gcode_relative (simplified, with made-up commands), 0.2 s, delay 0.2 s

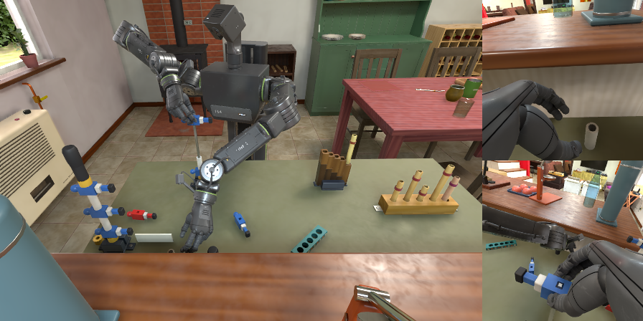R 454 2 288, -15 47 -87, 96 28 -1, 16, tips 13 25 105, 20 53 105, 5 54 105, -8 36 47, -18 35 43. L 756 103 77, 36 -46 -81, -78 -63 1, 37, tips 13 -15 104, 20 -65 105, 5 -65 105, -8 -34 56, -18 -33 50. Base. Camera 1107 402 643, -77 -28 -58, -33 94 -3

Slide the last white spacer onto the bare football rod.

T1 G91 G1 X0.3 Y-0.2 Z-36.3 A0.0 B0.0 C0.0 S0.9
T1 M100 (middle) 0.4 1.1 0.6
T2 G91 G1 X6.0 Y-6.8 Z-11.5 A-0.1 B-0.5 C0.5 S31.7
T2 M100 (thumb) -0.1 -3.3 1.0
T2 M100 (index) 0.0 3.0 1.0
T2 M100 (middle) 0.0 4.6 0.5
